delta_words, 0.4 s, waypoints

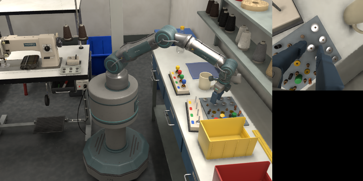R 481 974 1358, -3 97 25, 72 -15 68, 34. Camera 1025, 0 56 83, 100 0 0

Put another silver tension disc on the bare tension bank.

R left 2 down 27 tipaway 0
